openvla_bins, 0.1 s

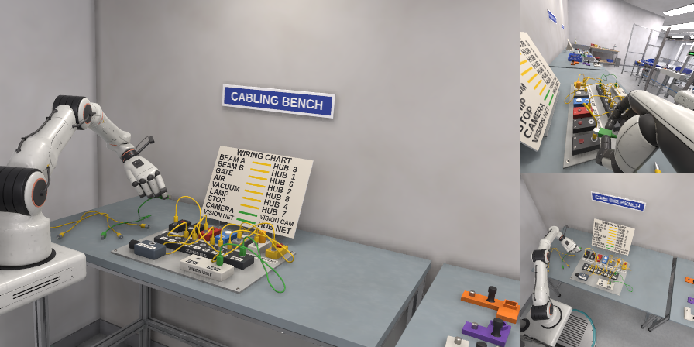R -365 99 1921, 40 87 30, 45 10 -89, 2, tips 25 49 154, 26 81 157, 9 64 89, -14 62 79, -31 59 72. Base. Camera 671, 6 -97 -22

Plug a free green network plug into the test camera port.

129 127 118 112 113 126 0 128 130 127 128 126 127 128 128 128 128 128 128 128 128 128 128 128 128
